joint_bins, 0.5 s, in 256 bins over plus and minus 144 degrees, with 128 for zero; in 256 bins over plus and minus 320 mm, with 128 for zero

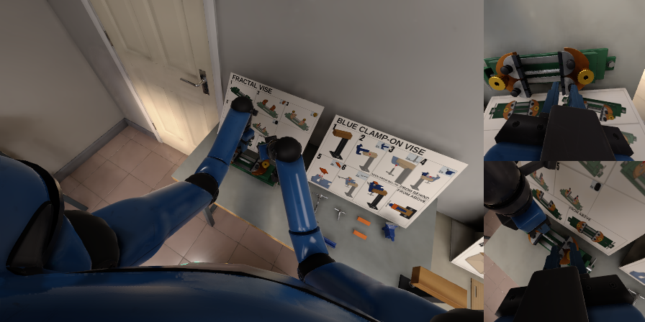R joints -27 13 108 0 -84 0, 563 32 1080, 54 28 -80, 46 -89 0, 22. L joints -8 34 68 0 -102 155, 623 137 992, 0 1 -100, 55 84 1, 23. Torso joints 803. Base. Camera 97 15 1716, 53 12 -84, 22 -97 0

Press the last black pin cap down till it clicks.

128 130 127 128 124 128 61 128 125 139 127 123 127 113 128 128 128 128
